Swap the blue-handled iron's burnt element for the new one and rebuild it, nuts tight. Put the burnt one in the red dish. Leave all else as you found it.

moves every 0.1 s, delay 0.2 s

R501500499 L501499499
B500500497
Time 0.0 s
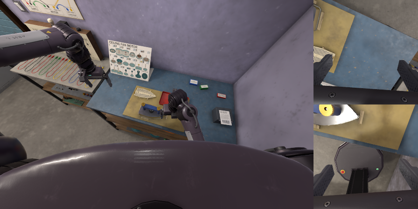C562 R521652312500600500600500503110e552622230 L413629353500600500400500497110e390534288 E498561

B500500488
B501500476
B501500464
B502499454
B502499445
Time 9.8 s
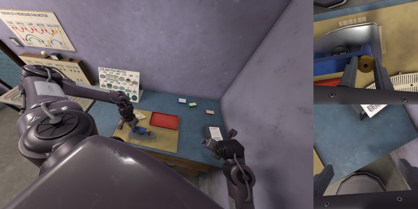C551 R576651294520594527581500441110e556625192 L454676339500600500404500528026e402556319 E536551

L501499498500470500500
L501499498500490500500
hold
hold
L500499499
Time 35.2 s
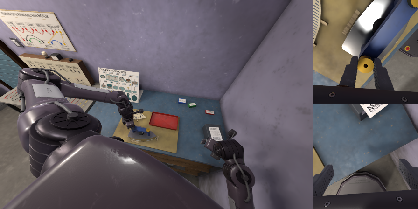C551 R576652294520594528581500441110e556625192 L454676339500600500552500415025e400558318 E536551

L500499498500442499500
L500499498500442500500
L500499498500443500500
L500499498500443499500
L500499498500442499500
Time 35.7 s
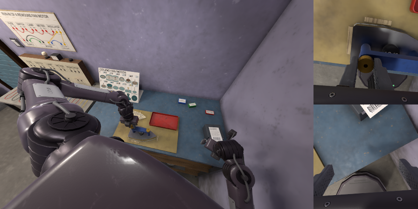C551 R576652294520594528581500441110e556625192 L454676339500600500600500507025e401558318 E536551

L500499498500442500500
L501499498500443500500
L501499498500443499500
L501499498500442499500
L501499498500442500500
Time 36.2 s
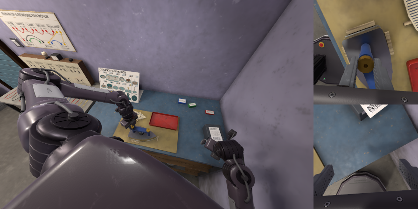C551 R576652294520594528581500441110e556625192 L454676339500600500540500592025e401558318 E536551

L501499498500443500500
L501499498500443499500
L501499498500442500500
L501499499500442500500
L501499499500443499500
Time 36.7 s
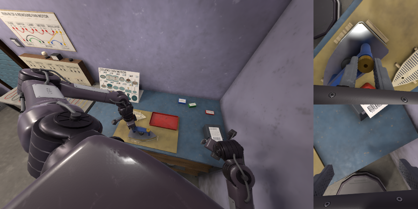C551 R576652294520594528581500441110e556625192 L454676339500600500437500577025e401558318 E536551

L500499499500443499500
L500499499500446500500
L500498499500467500500
L500497499500488500500
L500497499
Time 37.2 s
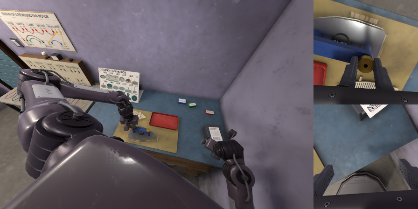C551 R576652294520594528581500441110e556625192 L454676339500600500401500486025e400558318 E536551

hold
hold
L499487498501502500500
L496477498501507500500
L488480498500522500500
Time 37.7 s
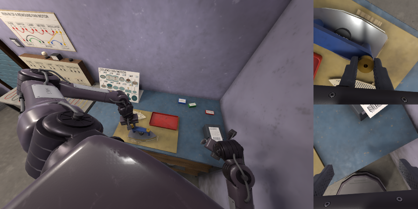C551 R576652294520594528581500441110e556625192 L454675339500600500402500482025e399557317 E536551

L479489496500537500500
L474495497500545500500
L472498497500548500500
L472499497500549501500
L473500497500549501500
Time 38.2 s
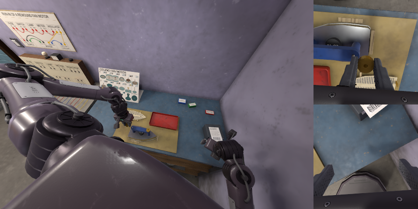C551 R576652294520594528581500441110e556625192 L444668338501600500408500540025e394548310 E536551

L473505497500549500500
L473513496501548500500
L478528497501538500500
L486543498500525500500
L494550499500513500500
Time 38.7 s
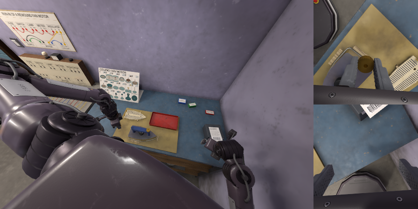C551 R576652294520594528581500441110e556625192 L429672337500600500474500597025e393545309 E536551

L499550499
L500544499
L500536498
L500525498
L501515499501500500519
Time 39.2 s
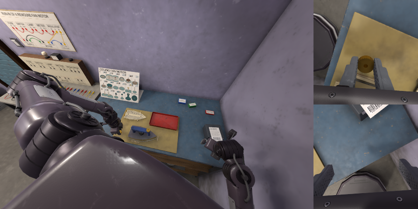C551 R576652294520594528581500441110e556625192 L426699337501600500491500600025e400563316 E536551

L500507499
hold
hold
hold
hold
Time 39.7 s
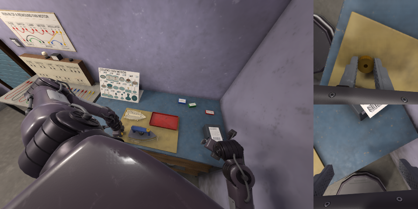C551 R576652294520594528581500441110e556625192 L426705337501600500491500600028e401567317 E536551

hold
hold
hold
L500487499
L500473499
L500461499500501500500
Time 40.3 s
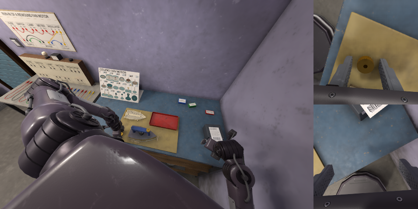C551 R576652294520594528581500441110e556625192 L426704337500600500491500600044e401565316 E536551

L502453498500502500500
L507450497500507500500
L515452497500514500500
L527459497500525500500
L538469496500536501500
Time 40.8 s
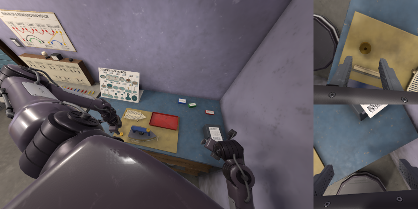C551 R576652294520594528581500441110e556625192 L428681337500600501499499600044e394547310 E536551

L545483496499543501500
L549494495499547500500
L550499495500548500500
L550499495501548500500
L550499495500548500500e524529522
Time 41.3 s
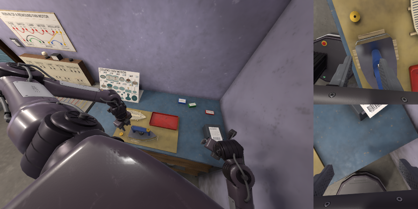C551 R576652294520594528581500441110e556625192 L451670335500600500568500574044e398555315 E536551

L548499495500547500500
L544499496501542500500
L537500494500536500500
L527499497500527500500
L517499498500517500500
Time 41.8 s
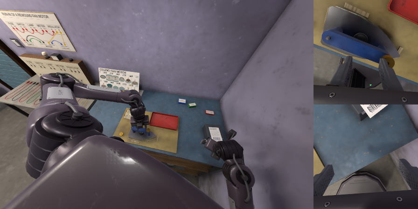C551 R575653294520594528581500441110e556625192 L476670333500600500600500497044e411569325 E536551

L508499497500508500500
L502499498
hold
L500499499501500500500
hold
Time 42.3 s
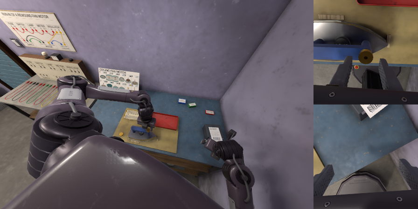C551 R575653294520594528581500441110e556625192 L483670333500600500597500474044e415572327 E536551

L500500498500500500500
L500501498
L500507499
L500514499
L500515498
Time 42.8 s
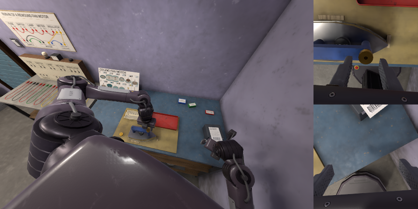C551 R575653294520594528581500441110e556625192 L483671333500600500597500474044e415572327 E536551

L500512498
L501506499
hold
hold
L500499498500500500460
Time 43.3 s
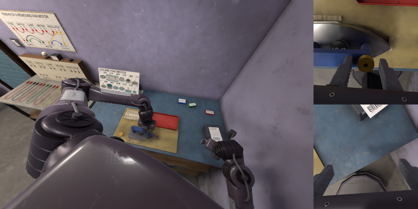C551 R575653294520594528581500441110e556625192 L483677333500600500597500474044e417574327 E536551

L500499498500500500460
L500499499500500500460
L500499499500500500461
hold
hold
hold
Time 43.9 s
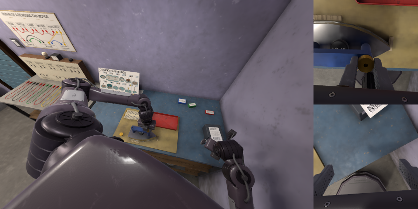C551 R575653294520594528581500441110e556625192 L483677333500600500597500474025e417574327 E536551

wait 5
L501499499
hold
hold
L501499499500476500500
L501499499500452500500
L501499499501444500500
L501499499501444500500e500502500
L501499499500444500500
L501499499500444500500
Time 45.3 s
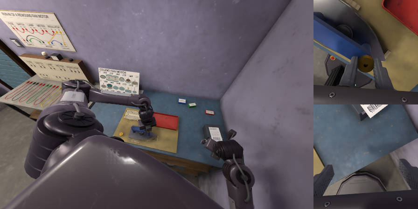C551 R576652294520594528581500441110e556625192 L483677333500600500587500550025e416576327 E536551

L501499499500444500500
L501499499500443500500
L501499499500443500500
L501499499500444500500
L501499499500444500500e500502499
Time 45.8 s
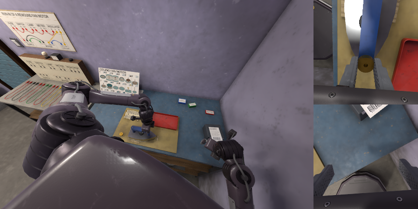C551 R576652294520594528581500441110e556625192 L483677333500600500498500600025e416578325 E536551

L501499499500444500500
L501499498501444500500
L501499498501443499500
L501499498500443499500
L501499498500448500511
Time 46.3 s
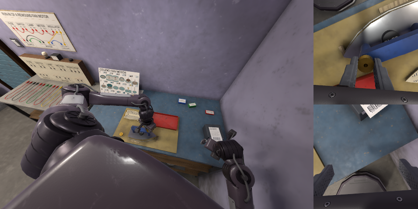C551 R576653294520594528581500441110e556625192 L483677333500600500411500546025e415580323 E536551

L501499498500468500500
L501499498500489499500
hold
L500499499500500500500
hold
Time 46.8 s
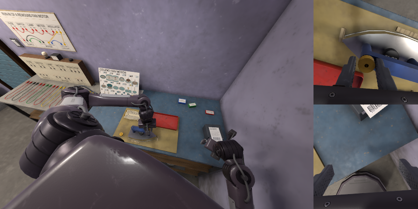C551 R576653294520594528581500441110e556625192 L483677333500600500400500497036e415581323 E536551

hold
hold
hold
hold
L499500498
hold
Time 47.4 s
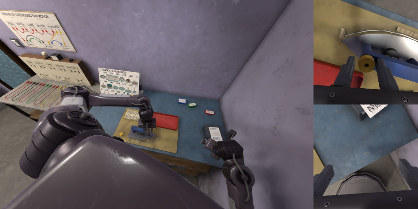C551 R575653294520594528581500441110e556625192 L483677333500600500400500497036e415581323 E536551

hold
hold
L500499498500524500500
L500499498500547500500e503495505
L500499499500555500500
L501499499500556500500
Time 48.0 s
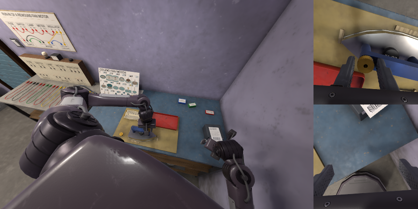C551 R575653294520594528581500441110e556625192 L483677333500600500402500522036e415580323 E536551

L501499499501556500500
L500499498501556500500
L500499498500555500500
L500499499500555500500
L500499499501556500500
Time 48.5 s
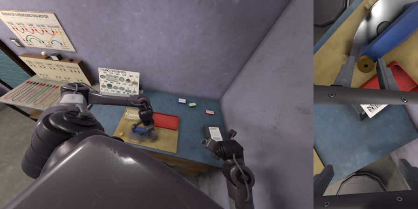C551 R575652294520594528581500441110e556625192 L483677333500600500471500596036e415578325 E536551

L500499499501556500500
L500499499500556501500e504495505
L500499498500556501500
L501499498500556500500
L500499498500556500500
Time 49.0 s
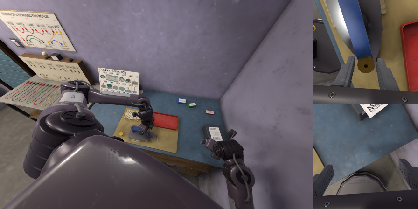C551 R575652294520594528581500441110e556625192 L483677333500600500570500572036e416576326 E536551

L500499499501555500500
L500499499501555500500
L500499499500556500500
L500499499500556500500
L500499499500556500500
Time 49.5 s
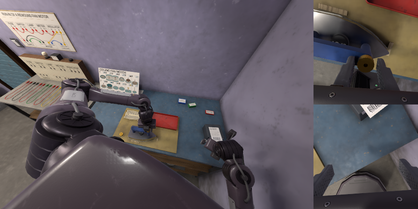C551 R575653294520594528581500441110e556625192 L483677333500600500597500474036e417574327 E536551

L500499498500556500500e504494505
L500499498500556500500
L501499499500556500500
L500499499500556500500
L500500498501555500500
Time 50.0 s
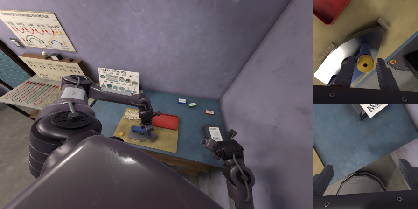C551 R575652294520594528581500441110e556625192 L483677333500600500524500403036e418571329 E536551

L500499498501555500500
L500499499500552500464
L500499499500532500500
L500499499500511500500
hold
